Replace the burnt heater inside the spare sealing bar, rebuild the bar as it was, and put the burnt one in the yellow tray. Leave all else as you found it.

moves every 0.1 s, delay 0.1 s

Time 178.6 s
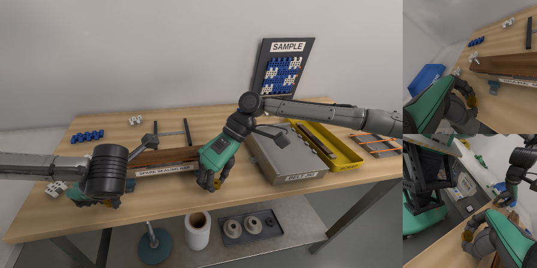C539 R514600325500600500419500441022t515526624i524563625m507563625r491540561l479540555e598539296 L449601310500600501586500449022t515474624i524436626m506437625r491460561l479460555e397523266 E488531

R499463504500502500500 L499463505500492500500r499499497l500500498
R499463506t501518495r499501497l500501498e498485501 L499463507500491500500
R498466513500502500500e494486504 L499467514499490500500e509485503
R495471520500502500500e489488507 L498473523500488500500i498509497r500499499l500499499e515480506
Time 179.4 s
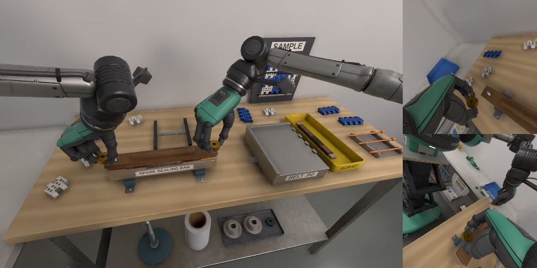C539 R511576337500600500416499446022t515526624i523563625m507563625r490541557l478541551e592530299 L447578323500600500597500475022t515474624i524437625m506437625r490458557l478459552e405511268 E488531

R496498518501501500500 L498497519501494500500
R498498513 L499497513500496500500
R499499506 L499499506500498500500
hold
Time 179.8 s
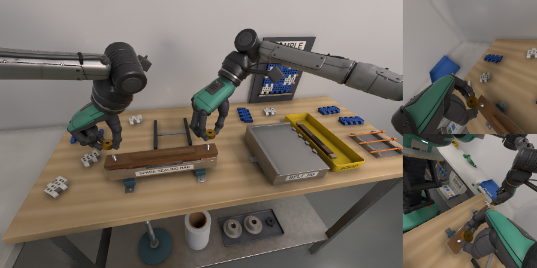C539 R509575345500600500415500447022t515526624i523563625m506563625r490543556l478542551e586530302 L447576332500600500599500484022t515474624i524437625m506438625r490458556l478458551e410512272 E488531

L500500500
hold
hold
R500502500500501500500 L500502499
R499504499 L501504499
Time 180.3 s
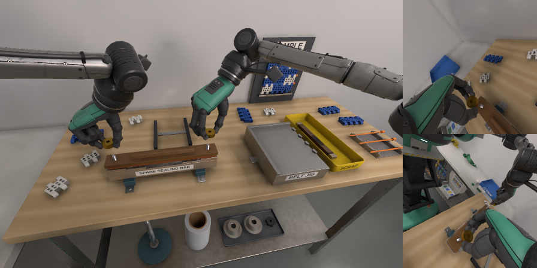C539 R509575346500600500415500447022t515526624i523563625m506563625r490543556l478542551e586530303 L446576333500600500599500485022t515474624i524437625m506438625r490458556l478458551e410512272 E488531

R499505498 L501505499
R499505498 L501505500
R500505499 L500505500
R499505499 L500505499
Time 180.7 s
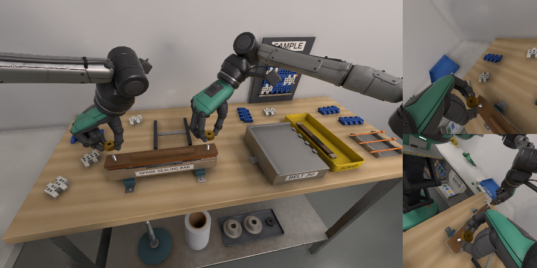C539 R509577345500600500414500448022t515526624i523563625m506563625r490543556l478542551e586531303 L447579332500600500599500485022t515474624i524437625m506438625r490458556l478458551e410513273 E488531

R499505499 L500505499
R499505498 L500504499
R500505499 L500504500
R500505500 L500504500
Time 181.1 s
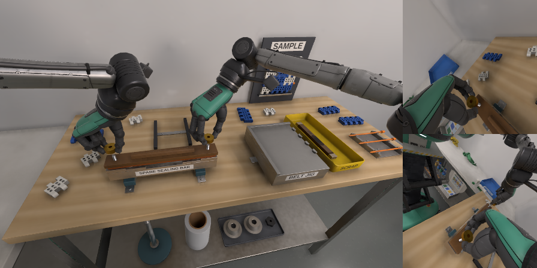C539 R508580345500600500415500448022t515526624i523563625m506563625r490543556l478542551e586532303 L447581332500600500599500485022t515474624i524437625m506438625r490458556l478458551e410514273 E488531

R500505500 L500504500
R500505499 L500503500
R500504499 L500503499
R501504500 L500504499
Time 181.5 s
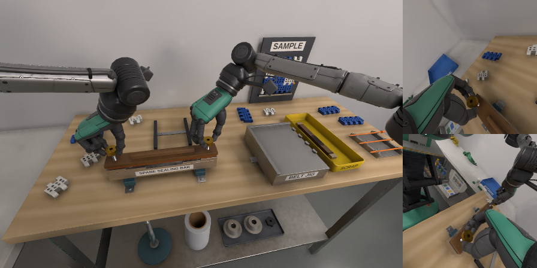C539 R508582345500600500415500448022t515526624i523563625m506563625r490543556l478542551e586533303 L447583332500600500599500485022t515474624i524437625m506438625r490458556l478458551e410515273 E488531

R501504500 L500504499
R500504500 L501504500
R500506500 L501504500
R500507500 L500504501
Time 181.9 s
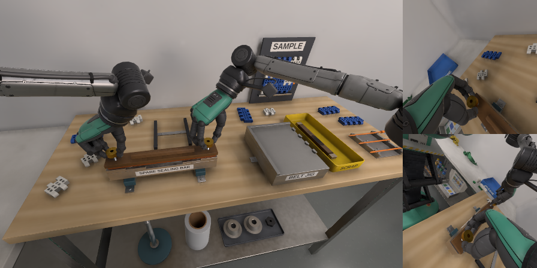C539 R508583345500600500415500448021t515526624i523563625m506563625r490543556l478542551e586534303 L447584332500600500599500485022t515474624i524437625m506438625r490458556l478458551e410516274 E488531

R500499501 L500498500
R500499501
hold
hold
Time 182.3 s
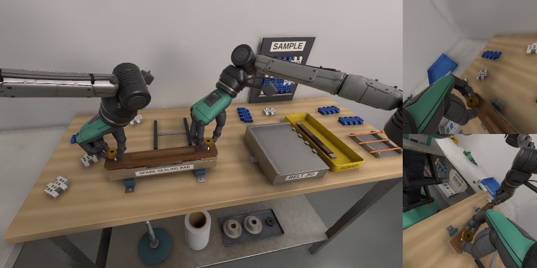C539 R508583345500600500415500448021t515526624i523563625m506563625r490543556l478542551e586534303 L447584332500600500599500485022t515474624i524437625m506437625r490458556l478458551e410516274 E488531

hold
hold
R500501500 L501501500
R500502500 L501502499
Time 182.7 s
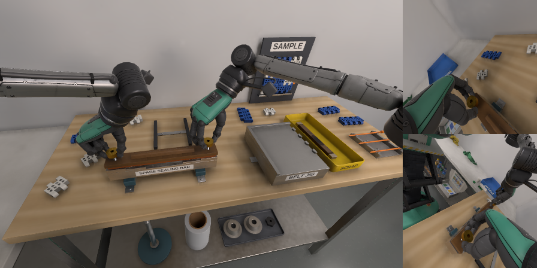C539 R508583345500600500415500448021t515526624i523563625m506563625r490543556l478542551e586534303 L447584332500600500599500485022t515474624i524437625m506437625r490458556l478458551e410516274 E488531

R500503500 L501502499
R501504500 L501503500
R501505500 L501503501
R500506501 L500503501
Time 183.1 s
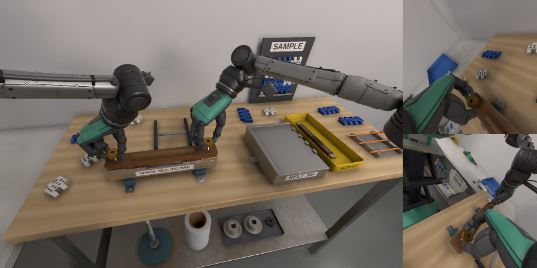C539 R508583345500600500415500448021t515526624i523563625m506563625r490543556l478542551e586534303 L447585332500600500599500485022t515473624i524436625m506437625r490458556l478458551e410516274 E488531

R500500501 L500499501
R500500501 Lt500484496m500508497r500499500
hold
hold
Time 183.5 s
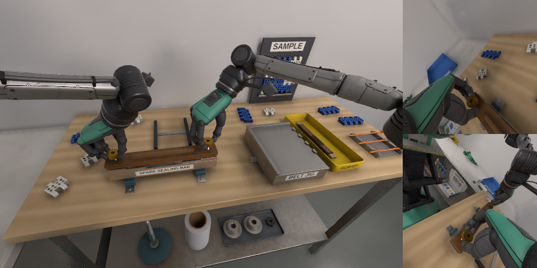C539 R508583345500600500415500448021t516526624i523563625m506563625r490543556l478542551e586534303 L447586333500600500599500485022t515474624i524436625m506437625r490458556l478458551e410517274 E488531

hold
hold
R499502501 L500500501
R498503501 L499501500
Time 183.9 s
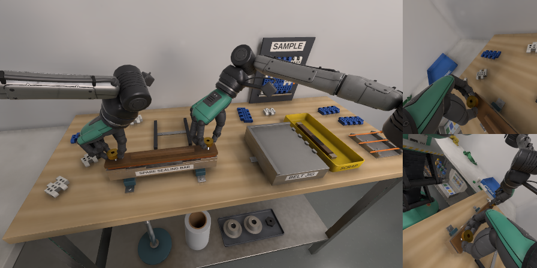C539 R508583346500600500415500448021t516526624i523563625m506563625r490543556l478542551e586534303 L447585333500600500599500485022t514474624i524436625m506437626r490457556l478458551e410516274 E488531

R499504501
R500505501 L500502500
R501506501t499518495i499491498m499491497 L501502502
R500500501 L500500501
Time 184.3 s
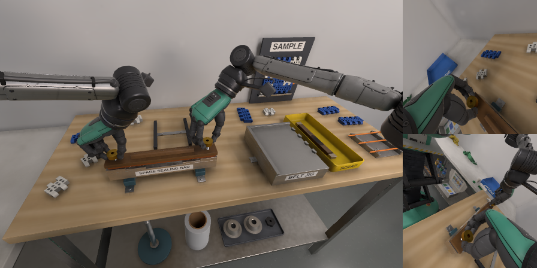C539 R508583346500600500415500448021t516526624i523563625m506562625r490543556l478542551e585534304 L447586333500600500599500485022t514474624i524437625m506437626r490457556l478458551e410517274 E488531

hold
hold
hold
L500500500
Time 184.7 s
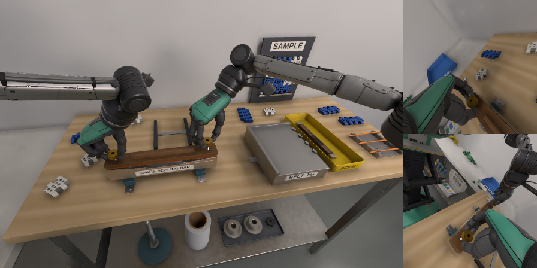C539 R508583346500600500415500448021t515527624i524563626m505563626r490543556l478542551e585534303 L447586333500600500599500485022t514474624i524437625m506437626r490457556l478458551e410517274 E488531

hold
hold
R500502500 L501500501
R499503499
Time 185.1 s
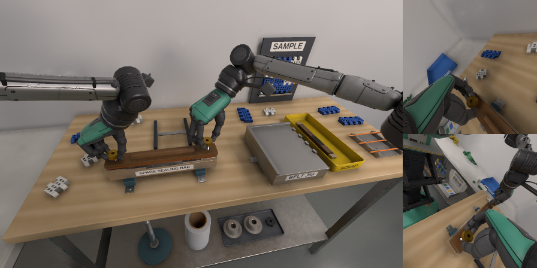C539 R508583346500600500415500448021t515527624i524562626m505563626r490543556l478542551e585534303 L447586333500600500599500485022t514474624i524437625m506437626r490457556l478458551e410517274 E488531

R500504499 Lt503483495
R501505500
R501506501
R500507502
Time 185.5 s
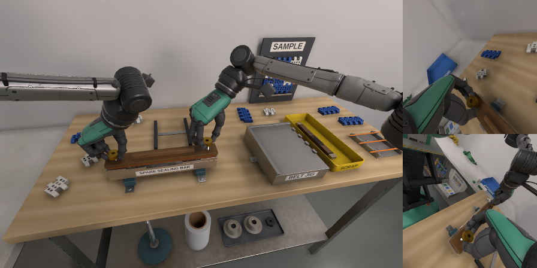C539 R508583346500600501414500448021t514526624i524562626m505563626r490543556l478542551e586534303 L447586333500600500599500485022t514473624i524436625m506437626r490457556l478458551e411517274 E488531

R500500501500500500500 L500500501
hold
hold
hold
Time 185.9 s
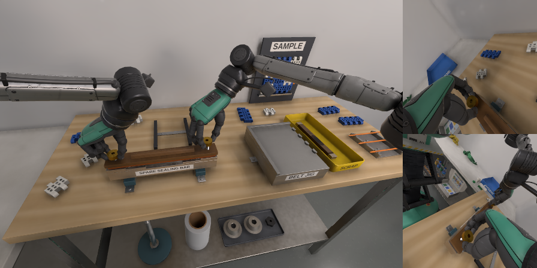C539 R508583346500600501414500448021t514526624i524562626m505563626r490543556l478542551e585534303 L447586333500600500599500485022t515473624i524436625m506437626r490457556l478458551e410517274 E488531

Rt502518495
hold
hold
R501500500 L500501501
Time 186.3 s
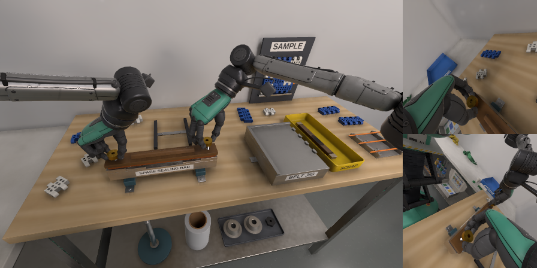C539 R508583346500600501414500448021t514526624i524562626m505563626r490543556l478542551e585535303 L447586333500600500599500485022t515473624i524436625m506437626r490457556l478458551e410517274 E488531

R502499500 L500502501
R503499500
R503499500 L501501501
R502501500
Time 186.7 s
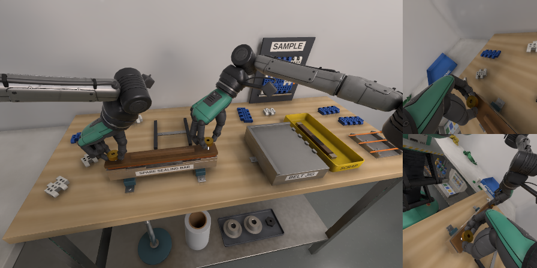C539 R509583346500600501414500448021t514526624i524562626m505563626r490543556l478542551e586534303 L447587333500600500599500485022t514473624i523436625m506437625r490457556l478458551e410517274 E488531

R500502500
R500503500
R501504500
R501504501
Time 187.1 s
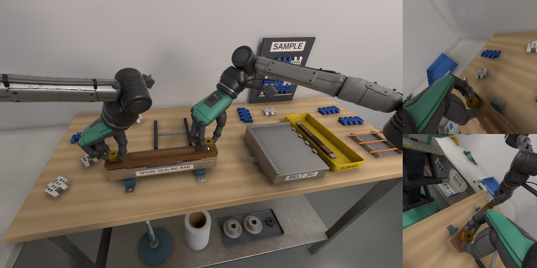C539 R509584346500600501415500448021t514526624i524562626m505563626r490543556l478542551e586535303 L447587333500600500599500485022t514473624i523436625m506437625r490457556l478458551e411517274 E488531

R501504501
R501504501
R500503501
R500503500t503518496m500490496
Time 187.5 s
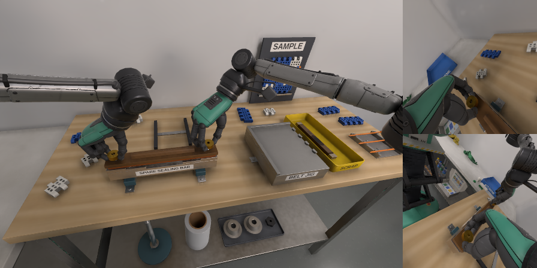C539 R509585346499600501415500448021t514527624i524562626m505563626r490543556l478542551e586536303 L447587333500600500599500485022t514473624i523436625m506437625r490457556l478458551e411517274 E488531

R501503500
R501502500
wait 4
R501501501499500499500 L501501500
hold
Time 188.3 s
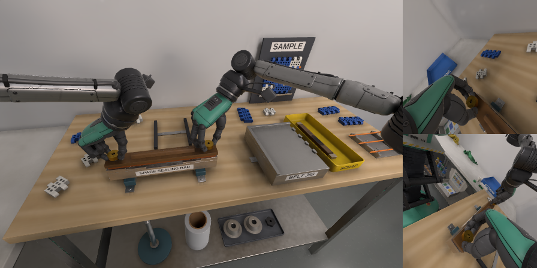C539 R509586346499600501414500448021t515526625i524562626m505563626r490543556l478542551e586536303 L447587333500600500599500485022t514473624i523436625m506437625r490457556l478458551e411517275 E488531

R501502500500510500500 L501501501499512500500
R501502500500528500500 L500501501499532500500
R502501500500541499500 L500501500500548500500
R502501500500545499500 L501501499500554500500
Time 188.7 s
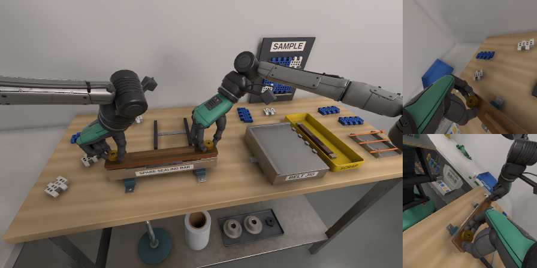C539 R509586346500600500407500464021t515526625i524562626m505563626r490543556l478542551e590536301 L447587333500600499594500466021t514473624i523436625m506438625r490457556l478458551e407517272 E488531

R501501500500546500500 L501501499500555500500
R502502499500546501500 L501501499500554500500
R502502499500546501500 L501502498500554500500
R501502499499546500500t503517495i498490497 L501502498500554500500
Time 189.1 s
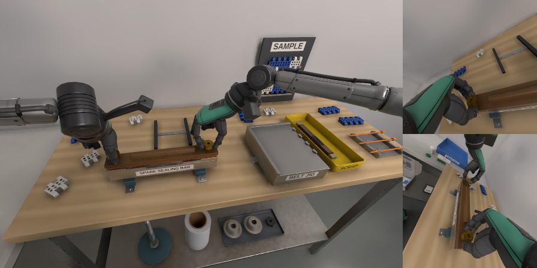C539 R509586346500600500404500528021t515527625i524562626m505563626r490543556l478542551e601533294 L447587333500600499542500409021t516473624i523436625m506438625r490457556l478458551e392519258 E488531

R501502498499546499500 L500502498500554500500
R501502498500546499500 L500502498500554500500t501485496i499511497m500508496
R501501498500547500500 L500502498499553499500
R501501498500547500500 L499502498499553499500
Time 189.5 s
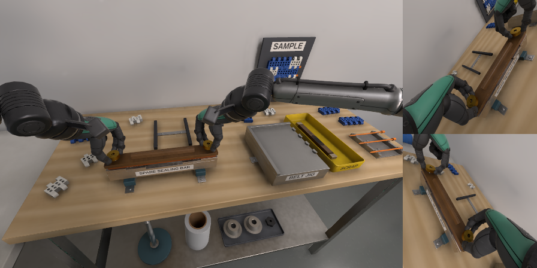C539 R509586346500600500441500581021t515527625i524563626m505564626r490543556l478542551e602529293 L447587333498600500466500406021t516472624i524435625m506437625r490457556l478458551e383524246 E488531

R501502499500546499500 L499503499499554500500
R500502499500546499500 L499503498499555500500
R500502499500547499500 L499503498499555500500
R500502499500547499500 L499504498499555500500t500487497m500509497
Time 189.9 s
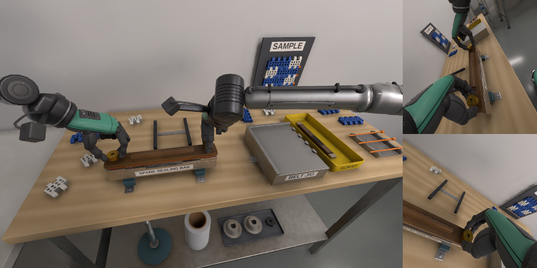C539 R509586346499600500495500600021t516527625i524563626m505563626r490543556l478542551e591528300 L446587333498600501414499448021t516472624i524435626m506437625r490457556l478458551e385531251 E488531

R500502499499546499500 L499503498498555500500
R499502499499546499500 L499503498498555501500
R499501500499546499500 L499503499498555501500
R499501500499546499500 L498503499498555501500
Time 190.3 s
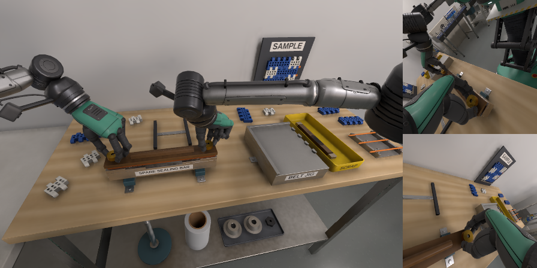C539 R509586346499600500565500576021t516526625i524562626m505563625r490543556l478542551e575530307 L447587333500600502406500534021t515472624i524435626m506437625r490457556l478458551e396536267 E488531

R499502499500536499500 L498502499498543501500
R498501500500519499500 L498502499499521501500
R498501500 L497502499499506501500
L497502499
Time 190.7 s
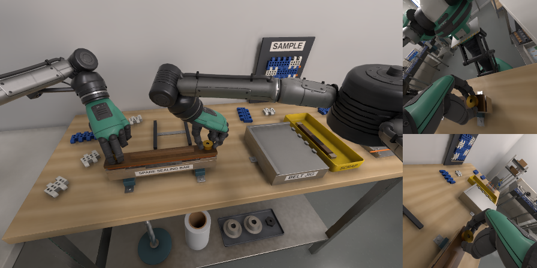C539 R509586346500600500593500537021t515526625i524562626m505563625r490543556l478542551e564532309 L447587333501600501440500580021t515472624i524436625m506437625r490457556l478458551e409537277 E488531

Lt502485496
Rt501509498i499495498m500495498e499493500 Lt501492498i499505498m500504498e501496500
R498501500t500501500i500501500m500500501 L497502499498499502500t500501500i500501500m500501500
R497500500t500499500m500501500e499490499 L496502499i500499500m500499500
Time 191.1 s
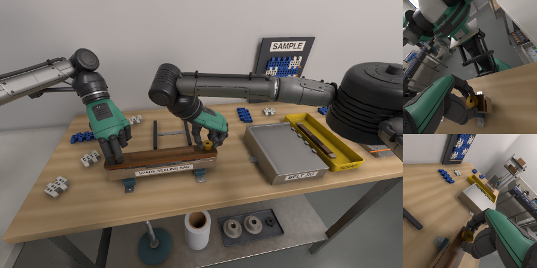C539 R509586346500600500593500536021t515526625i524562626m505563626r490543556l478542551e564531309 L447587333501600501441500581021t515473624i524436625m506437625r490457556l478458551e410536277 E488531

Rt500498500i500502500m500502500e497492500 Lt500502500i500498500m500499500
Rt500498500i500502500m500502499e499491499 L496501499499500501500t501502500i500498500m500498500
R498499499t500497500i500502500m500502500 Lt501503500i500497500m500498500
R498498499500488500500t500493499i500510499m500509499r500499504l500498503e506481496 L497499499499488501500t500506500i500493500m500492499r500501504l500502503
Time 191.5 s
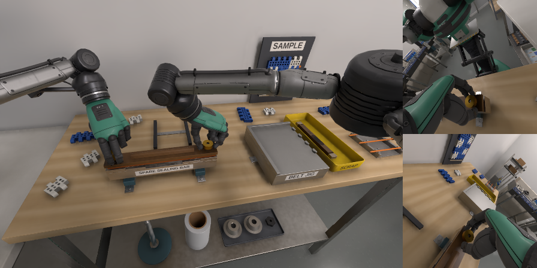C539 R509586346500600500593500536027t515524625i524565626m505566626r490543556l478542551e563527308 L446587333499600500441500581027t514475624i524433625m506433626r490457556l478458551e410536277 E488531

R500500499499466500500t500496500m501509499l500499503e520471492 L498500498499466500500t500504500m500492499l500501503
R500499499499450500500t500498500m501507499r500498507l501498506 L498499498500450499500m500493499r500502507l501502506
R500500498500444501500t500501500i500501500m501501500l501499503 L499499498500445499500m500498500l500501503e457500464
R501499499500444501500r500500503 L500499499499444499500m500501500r499500503
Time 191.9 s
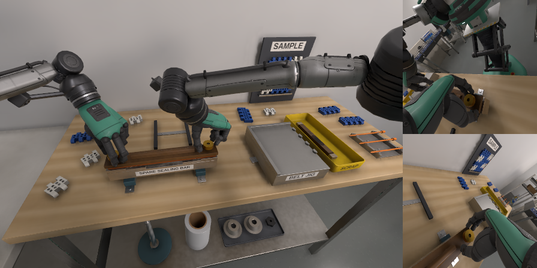C539 R508586346500600499570500571041t515519624i524574625m506575625r490542560l478541554e570519306 L446588333499600499414499551039t515480624i524427626m506425625r490458560l478459554e401536271 E488531

R502499499500444501500m500498500r500500502l500500502 L501499499499444499500i499500500m500502500r500500502l500500502
R501500500500445501500r500500502 L501499499500445498500r500500502e470492460
R500500500500447501500 L501499498501447498500
R500499500500449501500r500500502l500500502 L500499498500449498500l501500501
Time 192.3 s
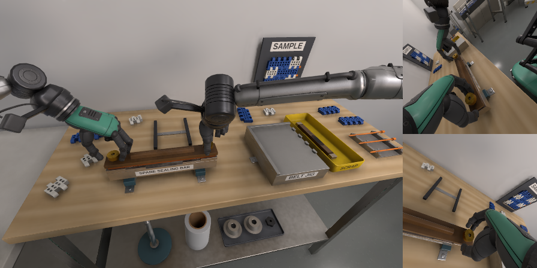C539 R508586346501600499506501600039t515520624i524573625m507574625r490541564l478540557e590521299 L445588333499600498401499484039t515480624i524426626m506426625r490459564l478460557e387534255 E488531

R500499500500453501500r500499501e526506484 L501499498500453498500r500501501l501500501
R501500501500456502500 L501499499500456499500
R501499501500457502500l501499501 L501500500500458499500l500501501
R500500501500458501500 L501501500500459500500
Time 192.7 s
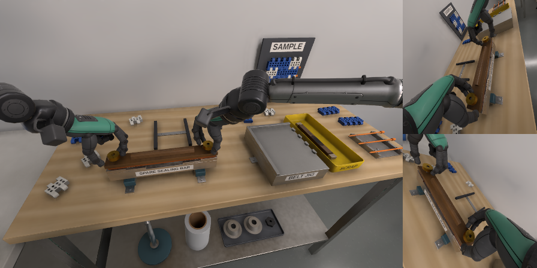C539 R508586346501600500433501574038t515520624i524573625m506573625r490540566l478540559e601524293 L445588332501600499442500418039t515480624i523426626m506426625r490460566l479460559e382530245 E488531

R500500502500458501500e496509505 L500500500500459500500
R500500502500456501500 L500499500500457500500
R500499501500454501500 L500499501500454500500
R500499500500451500500e473512519 L501499501500451500500
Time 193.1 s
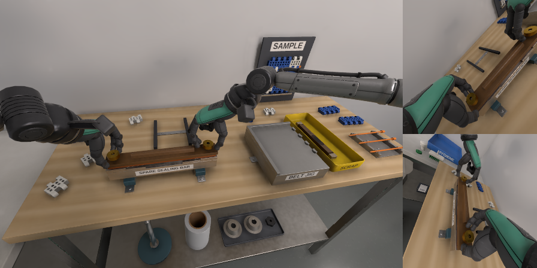C539 R509586346501600500402501521038t515520624i524573625m506573625r490540566l479539560e600528294 L446587332502600500499500400039t515480624i523426626m506426625r490460566l478461559e383527248 E488531

R500500500500447500500 L501500500500448500500
R500500501500444501500 L501500501500445500500e534495541
R500501500500443501500 L501501501499444500500
R500500501500443500500e444501519 L500500500499444500500e539499537
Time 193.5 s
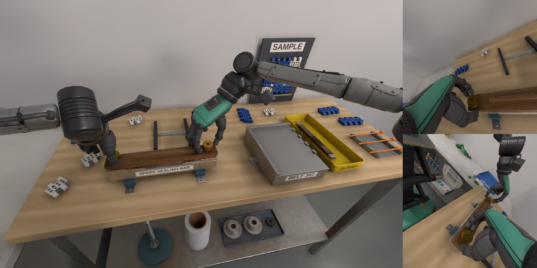C539 R508586346500600500414500449038t515520624i524573625m506573625r490540566l479539560e586534303 L446588332502600502566500425039t515480624i523426626m506426625r490460566l478461559e393526262 E488531

R499500501500443499500 L501500499498444500500e542487531
R499499500500457499500 L501499499499458501500e534484521
R500499499500480499500 L501498499499480501500
R502500499501495499500 L501499499499495500500
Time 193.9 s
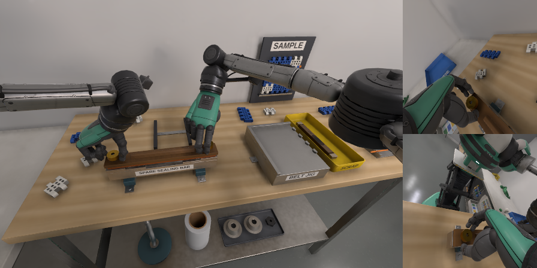C539 R508586346499600500468499405038t515520624i524573625m506573625r490540566l479539560e565534308 L446587332501600502599500484039t515480624i523426626m506426625r490460566l478461559e409522274 E488531

hold
Li500501500
R500499501t500504500i500496500m500495500 L500500500499500500500t500496500i500505500m500504500e502495500
L500500500498500500500i500505500e503493500
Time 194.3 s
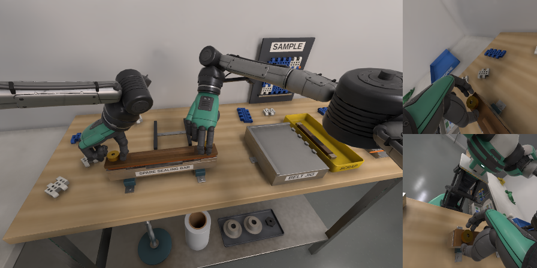C539 R508586346499600500477500403038t515520624i524573625m506573625r490540566l479539560e563534309 L446588333500600502600500494039t515480624i523426626m506426625r490460566l478461559e410522275 E488531

R501498500t500504500i500496500m500495500 L501498500t500496500i500505500m500504500e504494501
Rt500504500i500496500m500495500 Lt500501500i500506500m500504500e503494500
R501499500t500504500i500496500m500495500 Li500506500m500504500
Rt500504500i500496500m500495500 L501498500i500506500m500504500
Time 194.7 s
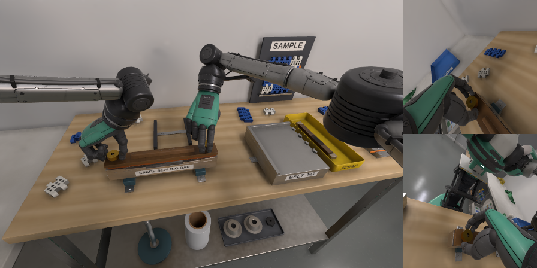C539 R509586346500600500477500403029t515525624i524569625m506568625r490540566l479539560e564533309 L446587332500600500600500494030t515477624i523433626m506431625r490460566l478461559e411519275 E488531

Rt500504500i500496500m499500500 Li500506500m500504500
Rt500499500i500498500m500501500 Li500501499m500504500
R501500500500514500500t500507498i499498499m500496498l500500499 L501500500500514500500m500504500
R501500500500536499500t501513497i499495499m500493498r500500497l500500497 L501500499500535500500i500500499m500504500e479490484
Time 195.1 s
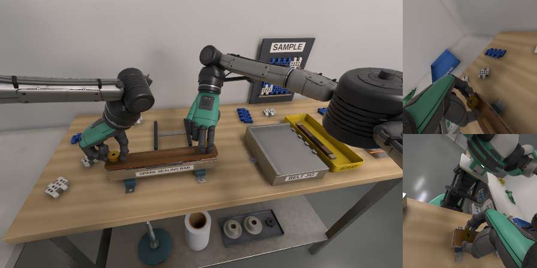C539 R509586346500600500477500403025t515526625i524566626m506566626r490540566l479539560e564534309 L446587333500600500600500494027t515479624i524437626m506436625r490460566l478461559e412519275 E488531

R501500499500552500500m500493498l501500497 L500499498500550500500t501497500i500503500m500500499
R500499499500556500500t502514496i499493498m500492497r500500497 L500499498500555500500t501491499i499506499m500502499r500499499l500499499
R500500499500557500500t502515496i499493498m500492497r500500497l501501497e554495479 L501500499500555500500t501485497i499510498m500504498r500500497l501500497
R500500499500557500500t503516495m499491497r500500497 L501500499500555500500t501484496i498512496m500507497l501499497
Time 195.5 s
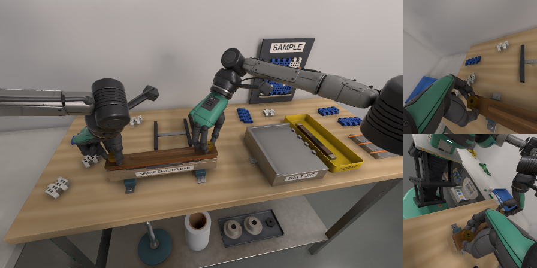C539 R509586346501600500423501436022t514527624i524565625m506565625r490540563l479539557e581535305 L446588333500600500577500436025t515476624i524435626m506437625r490460566l478461559e400517266 E488531

R500499499501555501500m499492497r500500497 L501500499500554500500r500500497
R500500499501552501500t502515496i499495498m499493497r500500497l500500498e532484478 L501500498500551500500t502486496i498514496m500508497r500500497l501499498
R500500499500549501500t502516495i499494498m500492497l500500498e515488488 L500499498500547500500r500500497l500500498e481509472
R500499499500545501500r500501498l500500498e511477488 L500500498500543499500r500500497l500500498
